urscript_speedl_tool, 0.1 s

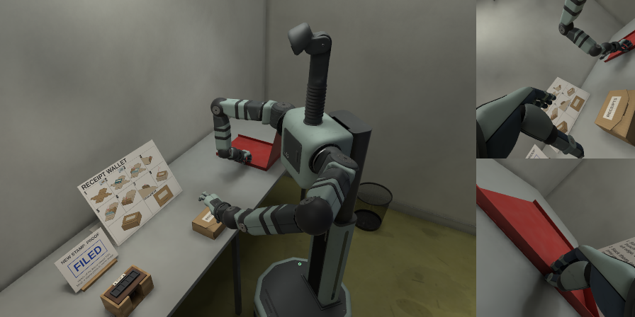R 9 1045 1519, 14 96 23, 52 -27 81, 0, tips 13 35 104, 17 46 106, 4 47 105, -11 49 102. L -118 814 891, -28 86 43, 48 52 -71, 81, tips 13 11 103, 18 -89 104, 3 -89 105, -10 -90 103. Base. Camera 1061, -2 56 83, 100 3 0

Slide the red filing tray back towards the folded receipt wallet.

speedl(in_tool([-0.003, -0.160, -0.044, 0.00, 0.00, -0.05]), a=5) # right
rq_move(253) # right
set_thumb([0.000, 0.000, 0.000]) # right
set_index([0.000, 0.000, 0.000]) # right
set_middle([0.000, 0.000, 0.000]) # right
set_ring([0.008, -0.010, -0.005]) # right
speedl(in_tool([0.000, 0.000, 0.000, 0.00, 0.00, 0.00]), a=5) # left
rq_move(0) # left
set_thumb([0.000, 0.000, 0.000]) # left
set_index([0.000, 0.000, 0.000]) # left
set_middle([0.000, 0.000, 0.000]) # left
set_ring([0.000, 0.000, 0.000]) # left
set_base([0.000, 0.000, 0.00])
